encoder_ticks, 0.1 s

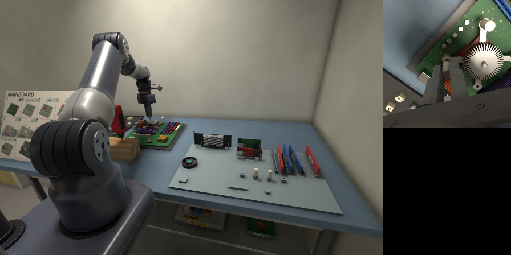R joints -16 65 41 0 73 45, 668 180 74, 0 0 -100, -48 -88 0, 11. Torso joints 539. Base. Camera -183 -334 424, 86 28 -42, 27 -96 -7
1862,2793,2515,2051,2884,2559,11,539,0,0,2048

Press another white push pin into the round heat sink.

1862,2796,2516,2051,2880,2562,0,539,0,0,2048
